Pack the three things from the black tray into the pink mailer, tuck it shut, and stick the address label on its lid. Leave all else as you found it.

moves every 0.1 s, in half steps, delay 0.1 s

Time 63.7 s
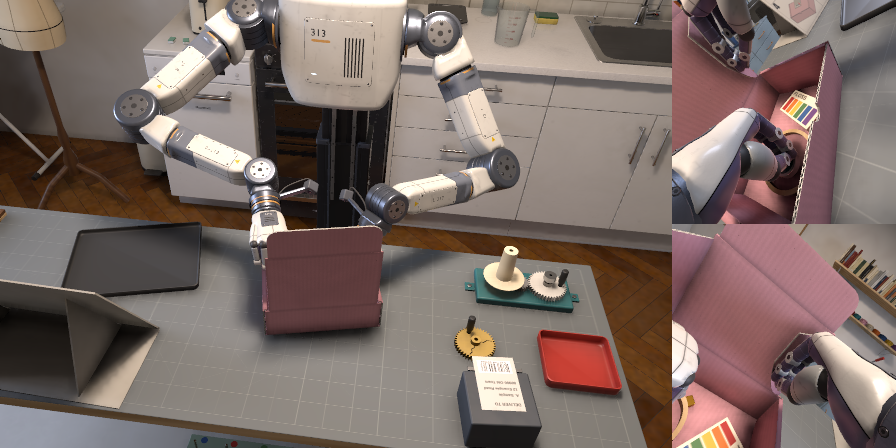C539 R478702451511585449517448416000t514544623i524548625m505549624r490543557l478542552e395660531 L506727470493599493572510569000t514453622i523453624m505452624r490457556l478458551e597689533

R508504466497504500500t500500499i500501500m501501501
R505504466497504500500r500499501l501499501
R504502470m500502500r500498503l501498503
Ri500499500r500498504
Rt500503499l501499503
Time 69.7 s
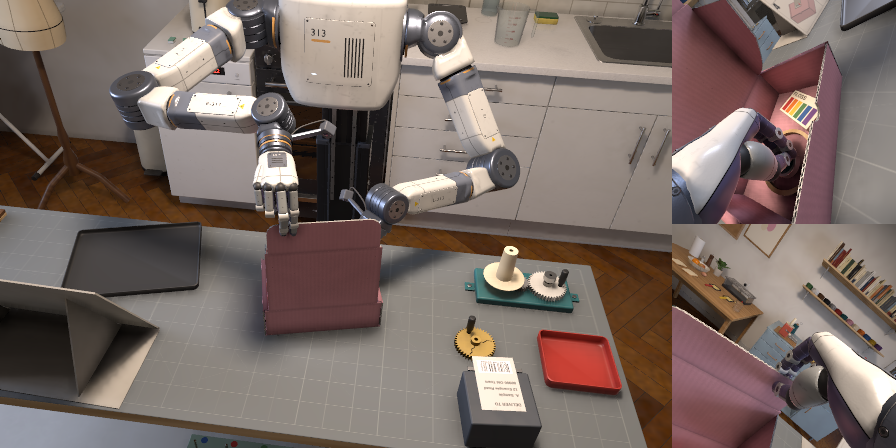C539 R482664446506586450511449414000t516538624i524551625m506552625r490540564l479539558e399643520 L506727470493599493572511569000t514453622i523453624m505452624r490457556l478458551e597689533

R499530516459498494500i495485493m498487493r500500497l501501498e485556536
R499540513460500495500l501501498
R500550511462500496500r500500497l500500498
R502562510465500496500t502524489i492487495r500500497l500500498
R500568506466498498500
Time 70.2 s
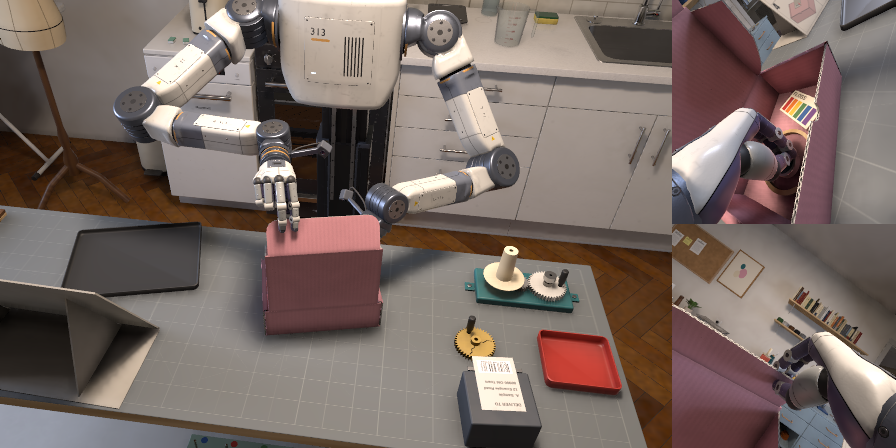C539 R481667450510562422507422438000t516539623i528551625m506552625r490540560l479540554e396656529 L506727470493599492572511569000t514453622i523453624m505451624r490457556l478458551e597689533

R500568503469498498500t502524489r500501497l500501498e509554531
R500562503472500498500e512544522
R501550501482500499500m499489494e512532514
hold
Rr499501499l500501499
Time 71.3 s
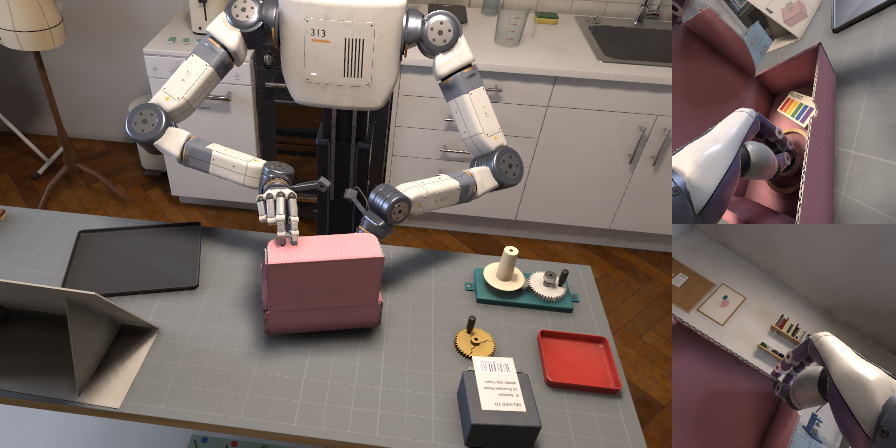C539 R481677452512540409505408460000t515537624i525551626m504552625r490542556l478542551e398669536 L506726471493600495578509562000t515453622i525451625m506450624r490458557l478458552e599687530

R499516499 L503408528499520504500i499470500m500473501l501502506
L505400535499506504500t500522500i499481499m500482499
L505396530501488501500r500500502
L505392518504472496500r500500502l500500501
L503390508507462493500m500499500l500500501
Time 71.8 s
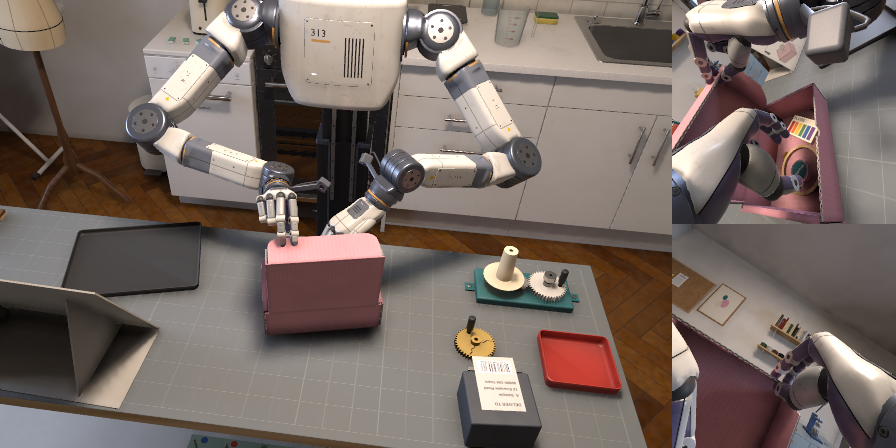C539 R481677452512540409505408460000t515537624i525551626m503552625r490542556l478542551e398669536 L508703477490599494585512552057t515489624i524416625m506417625r490460565l479461559e605679526

L503390503508456491500
L503394497511452489500
L503400489514450488500
Rt502527488i495488495r500501500 L499422466517448488500
L498450442520448488500e438442434
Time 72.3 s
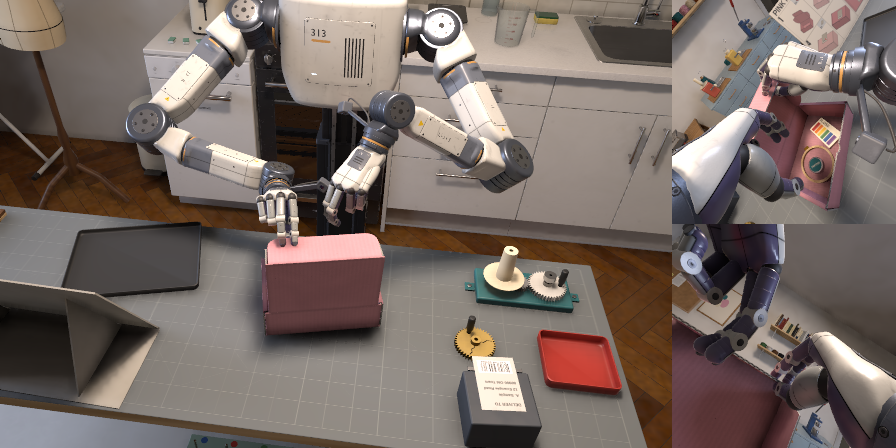C539 R481677452512540409505408460000t515537624i525551626m503552625r490542556l478542551e398669536 L509676478499600499560502580060t515491624i524416625m506416625r490460566l479461560e594672511

L495476422522448488500e455428440
Ri497486494m502488494 L494490411524448490500e464420445
L493498407524448493500e467422454
L494498405524448495500e465424461
Rt501526488i495487495 L496498407524450498500e463426467
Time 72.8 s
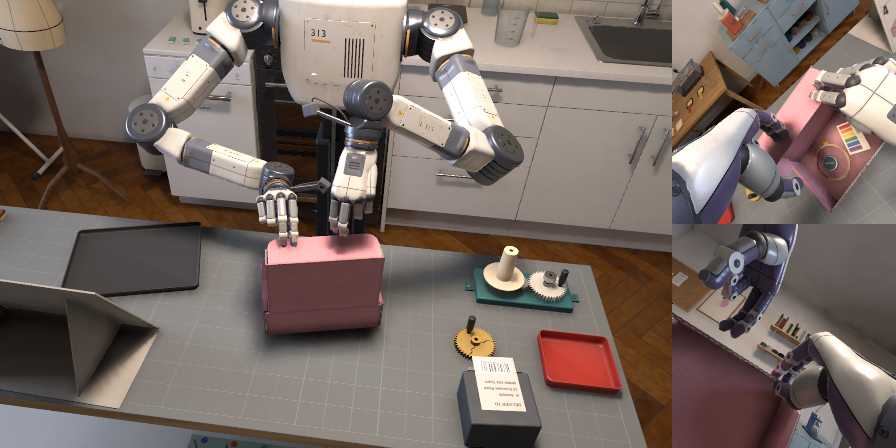C539 R481677452511540409505408460000t515538624i525551626m506553625r490543556l478542551e398669536 L508669461503598519519480596060t515491624i524416625m506416625r490460566l479461560e582655497

L499500412523454500500e463430472
L501500442514470500500
L501500473506486500500
hold
L500502500
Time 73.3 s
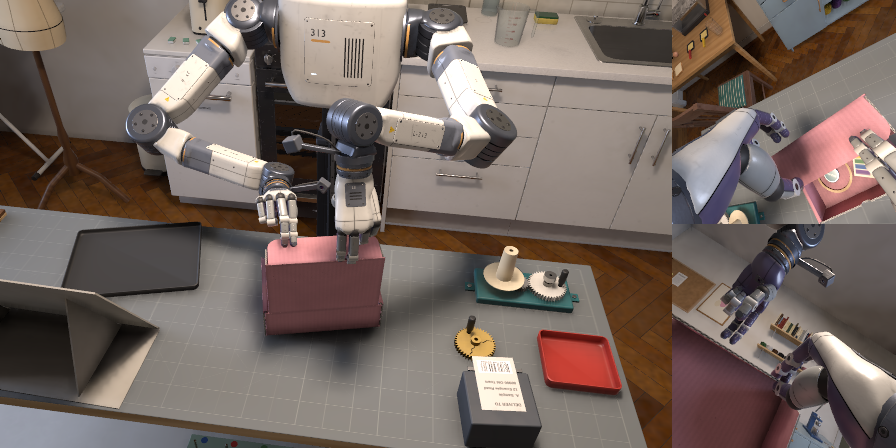C539 R481677452512540409505408460000t515538624i524552626m507553625r490543556l478542551e398669536 L507668445496594535488465593060t515491624i524416625m506416625r490460566l479461560e575641491

hold
R500502497500500500500
hold
hold
Ri497489495
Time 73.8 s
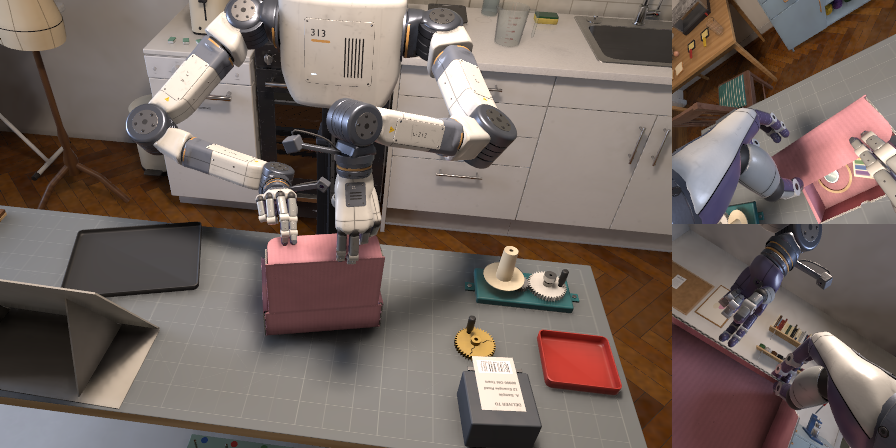C539 R481676452512539409504408462000t515538624i524551626m507552625r490543556l478542551e398669536 L507669445496594534488466593060t515491624i524416625m506416625r490460566l479461560e575642491

R500500500500500500500
hold
R500504497
hold
Rt502526488i496490496
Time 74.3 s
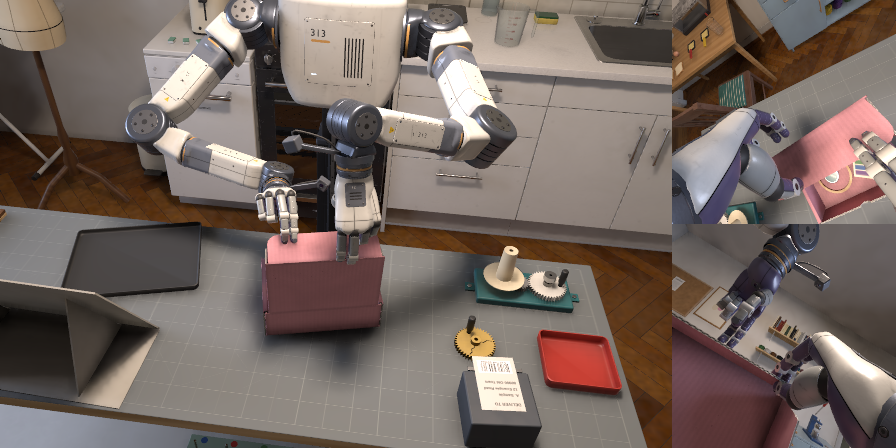C539 R481675452513538408504407462000t515538624i525551626m507551625r490543556l478542551e398669536 L507669445496594534488466593060t515491624i524416625m506416625r490460566l479461560e575642491

hold
R500512497504500501500t501516494i498494498m498493497 L500508497t500490500i500510500m500509500
R500520497509500503500t500503499i500499499m500499499 L501526496501500501500t500487500i500512500m500512500
R500526497510502504500t500498500i501501500m500501500 L503544491504500501500t500488500i500512500m500512500
R500522497t500496500i501505501m501503500 L503552489504500501500t500490500i500511500m500512500
R493514510507500501500t500493500i501510500m500509500r500499501l500499501 L501546490t500493500i500505500m500505500
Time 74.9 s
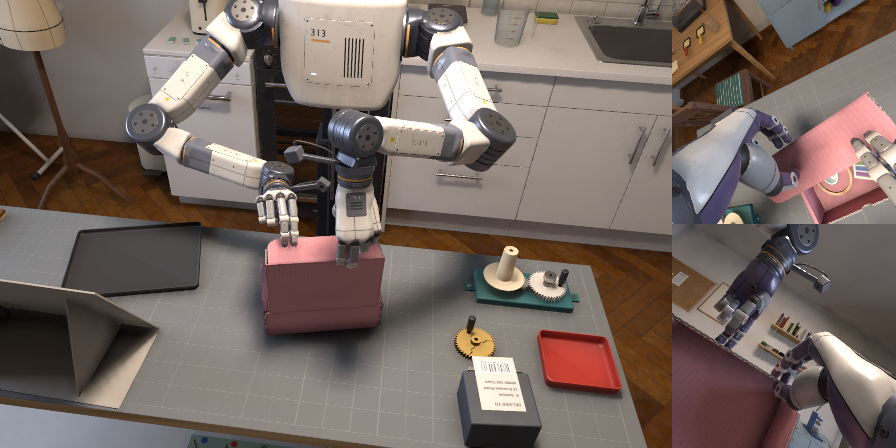C539 R481678452511541410505409459003t515536624i525554626m507554625r490543556l478542551e398669536 L508674444495593536488464593036t515478624i524428625m506428625r490460566l479461560e575644492

R477506544517500503500t500484500i499518499m501517499r500499504 L500534497503500500500t500498500i500499500m500499500
R453496566527500504500t500489500i499519499m499516499l501498505e440466539 L499520504500500500500t500497500
R423484556530500504500t500494500i498508499m499509500r500499507l501499504e422440549 L497520511496500499500t500496499i499504499m500503499r500500499
R401478533530500504500m499501501r500499505e415422556 L499522516490500499500t501491498i499507499m500507499r500500498l500500498
R391478514530500504500i499496500m499498501r500499505l501499503e418412565 L499524516487500499500r500500497
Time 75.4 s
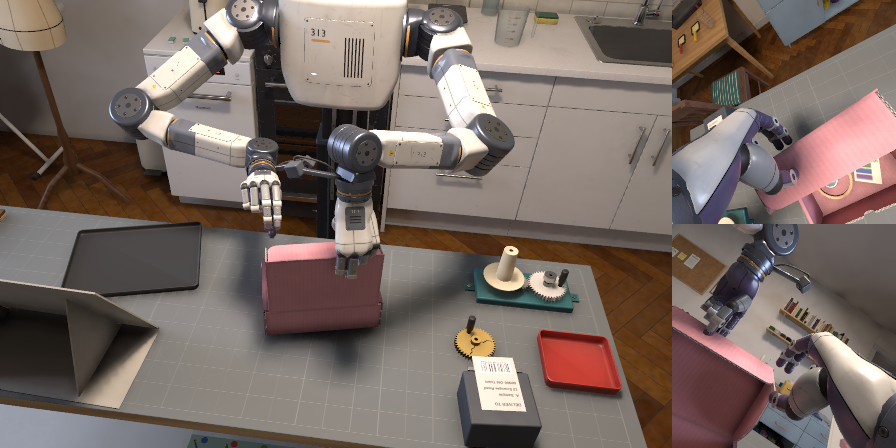C539 R470677463510557418507418444034t515523624i524572625m507571625r490541562l479540555e387663543 L507680445495593535489464593030t514477624i524432625m506431625r490460566l479461560e575647493

R391478506533500504500t500501500r500500502 L499524518483500497500r500500497l501500497
R390480499540500505500r500500502l500499503 L498520525480500497500r500500497l501499498
R392484496547500506500 L496518533476500496500t501497500r500499498
R401490490551500508500 L495518540469500495500i500501500l500499499
R412496484552500506500 L494522547465500493500
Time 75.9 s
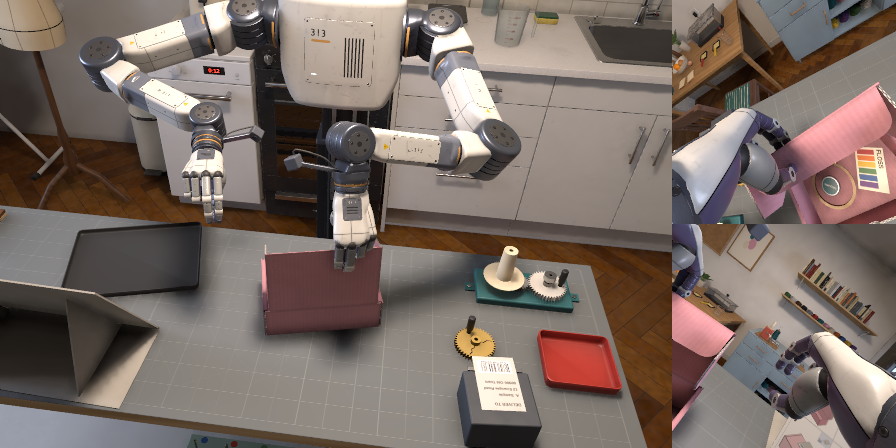C539 R443674465507581441510441420030t515524624i524569626m506569625r490540566l479539559e370641560 L507684450497598519488481597022t515472623i523436625m506436624r490459562l479460556e580652495

R416500480555500506500 L495524551463500495500
R426500481551500505500 L495528551463500495500e516520512
R459500488531500502500 L495532548463500495500t500495499r500500499
R487500496513500501500 L495536548460500495500t500494499i500502500m500501500l500500499
L495540548460500495500t500492498i500504499m500504499r500500498
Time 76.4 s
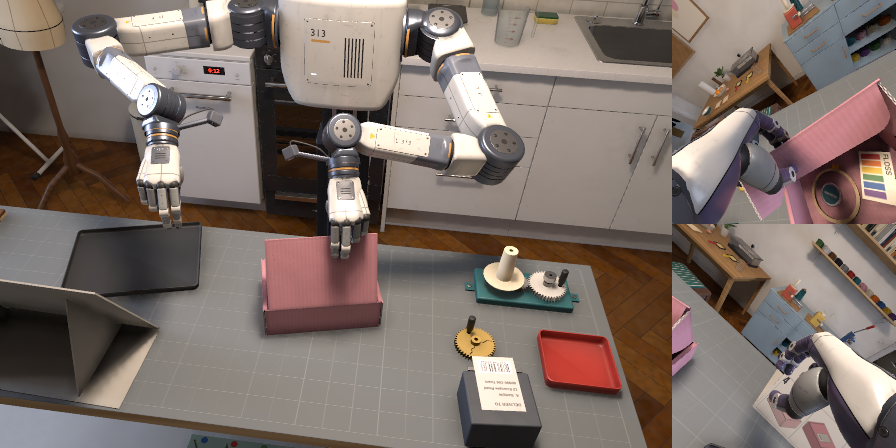C539 R426674463504596474512474404030t515524624i524569626m506569625r490540566l479539559e368628562 L505689461502599486488514598022t515472623i523435625m506435624r490459561l479460556e584656498

L495542545460500495500t500492499i500505499l500500498
L495548540462498494500t500491498i499506499m499505499r500499498
L496550535462498494500t500489498i499506499r500499498l500499498e482530510
L498552531460500495500t501488497m500504499r500499498
L499554527462500496500t501492498i500503499m500502500r500499498l500499498
